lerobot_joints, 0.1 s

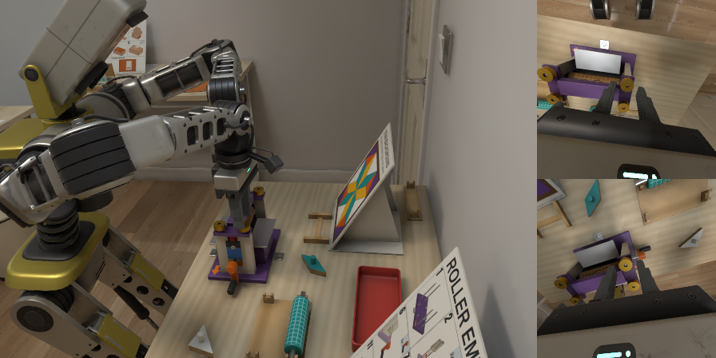R joints 123 34 -115 109 115 -78 79, 401 -124 958, 0 0 -100, -23 -97 0, 36. L joints 106 20 -92 106 105 -89 -108, 371 22 958, 0 0 -100, 22 97 0, 36. Torso joints 335. Base. Camera 535 -863 1456, -9 87 -49, 100 5 -8
{"right_j1.pos": 123.2, "right_j2.pos": 34.0, "right_j3.pos": -115.1, "right_j4.pos": 108.7, "right_j5.pos": 114.5, "right_j6.pos": -77.5, "right_j7.pos": 79.0, "right_grip.pos": 33, "left_j1.pos": 105.6, "left_j2.pos": 20.4, "left_j3.pos": -92.1, "left_j4.pos": 105.6, "left_j5.pos": 105.1, "left_j6.pos": -89.3, "left_j7.pos": -108.2, "left_grip.pos": 33, "t1.pos": 335.0, "forward.pos": 0.0, "left.pos": 0.0, "turn_left.pos": 0.0}

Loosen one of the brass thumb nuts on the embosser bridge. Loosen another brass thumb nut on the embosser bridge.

{"right_j1.pos": 121.8, "right_j2.pos": 33.9, "right_j3.pos": -115.9, "right_j4.pos": 109.4, "right_j5.pos": 112.9, "right_j6.pos": -75.8, "right_j7.pos": 79.4, "right_grip.pos": 33, "left_j1.pos": 104.8, "left_j2.pos": 20.6, "left_j3.pos": -93.9, "left_j4.pos": 106.6, "left_j5.pos": 103.8, "left_j6.pos": -87.4, "left_j7.pos": -107.3, "left_grip.pos": 33, "t1.pos": 335.6, "forward.pos": 0.0, "left.pos": 0.0, "turn_left.pos": 0.0}
